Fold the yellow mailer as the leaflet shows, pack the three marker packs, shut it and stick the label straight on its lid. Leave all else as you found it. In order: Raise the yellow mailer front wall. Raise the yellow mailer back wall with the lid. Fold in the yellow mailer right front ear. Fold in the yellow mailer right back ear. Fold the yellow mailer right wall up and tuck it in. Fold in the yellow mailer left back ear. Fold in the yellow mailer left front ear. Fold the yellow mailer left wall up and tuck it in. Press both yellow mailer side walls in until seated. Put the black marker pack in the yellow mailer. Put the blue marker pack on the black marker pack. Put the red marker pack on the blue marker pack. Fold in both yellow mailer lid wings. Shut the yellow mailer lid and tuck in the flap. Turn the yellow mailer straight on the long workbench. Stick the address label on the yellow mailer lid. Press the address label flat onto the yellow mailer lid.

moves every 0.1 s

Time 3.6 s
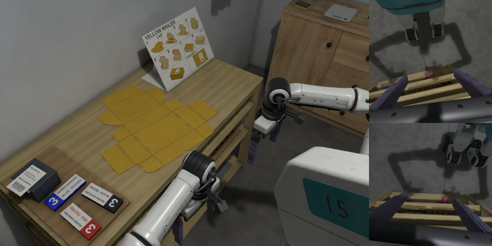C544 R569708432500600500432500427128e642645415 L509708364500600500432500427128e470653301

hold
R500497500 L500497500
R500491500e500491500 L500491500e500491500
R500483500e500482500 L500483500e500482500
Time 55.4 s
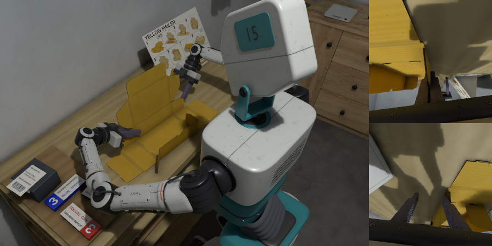C544 R490748542457574449571494430066e575690527 L453744490564550559429508570002e444705384

R512496466488501508500e540514504
R501494468489501509500
R489494472490501509484
R481494478491501509500
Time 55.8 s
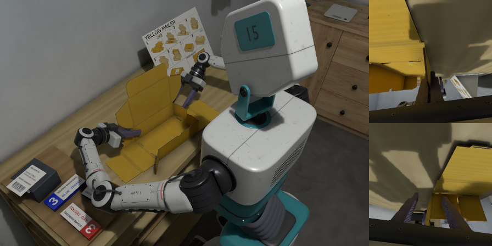C544 R490746528447559439571491430066e587696527 L453744490564549559429509570002e444705384

R481496483492500507464
R484498487495500505500
R489499491497501503467
R494499495
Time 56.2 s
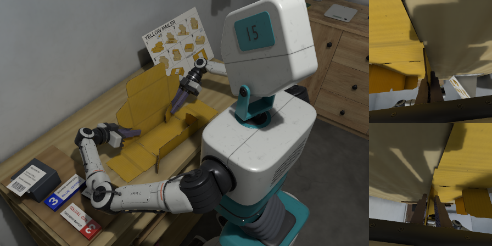C544 R484744522443550435571491431010e585700525 L453744490563549560428509569002e444705384

R498500500500500500500
hold
R498500500500501500514
hold
hold
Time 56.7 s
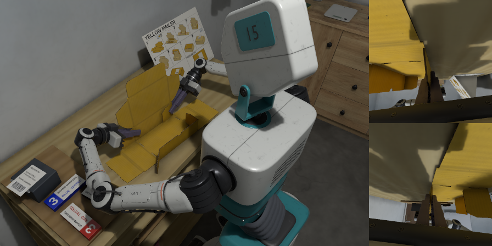C544 R484744522443550434572491431006e584700525 L453744490564549559428509569002e444706384

hold
hold
hold
R506500507501500498540
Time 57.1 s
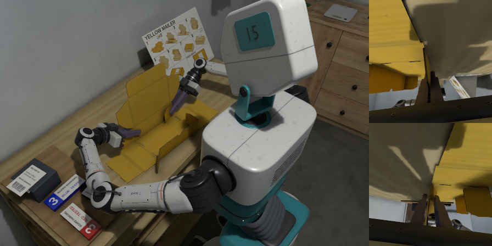C544 R484744521443549435572491431020e585700525 L453744490563550559428509569002e444705384

R520494520504500496540
R534489531507500494525e519480510
R544490535508499492500e522476510
R546494532507502490500
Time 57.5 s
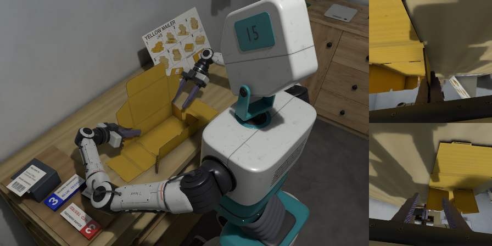C544 R497740533448560439571492430066e592693529 L453744490563550559428509569002e444706384

R541498525506510486500
R532502517505520482500
R523504508504529478500
R518506502502535476500
